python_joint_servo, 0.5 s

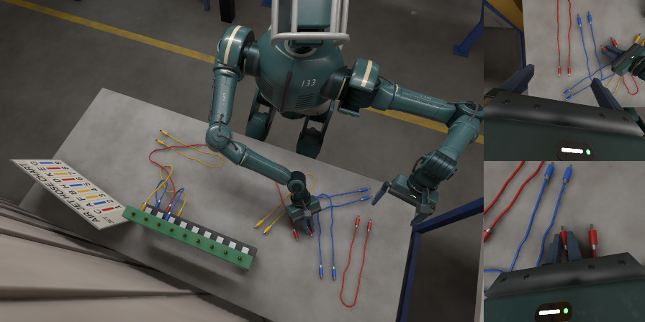R joints 77 -10 -105 77 -138 48 63, 466 230 818, 47 48 -74, 72 -70 0, 12. L joints 109 95 -86 119 -86 90 13, 376 427 1037, 35 -5 -93, -19 -98 -1, 110. Torso joints 350. Base. Camera 744 116 1935, -36 -18 -91, -37 93 -3
right.servo_j([1.350, -0.168, -1.837, 1.339, -2.414, 0.843, 1.102])
right.gripper.move(0.012)
left.servo_j([1.904, 1.664, -1.508, 2.075, -1.502, 1.579, 0.232])
left.gripper.move(0.110)
torso.move(0.350)
base.move(0.000, 0.000, 0.000)

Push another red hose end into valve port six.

right.servo_j([1.511, 0.031, -1.753, 1.605, -2.321, 0.984, 1.151])
right.gripper.move(0.000)
left.servo_j([1.902, 1.665, -1.510, 2.076, -1.503, 1.576, 0.232])
torso.move(0.351)
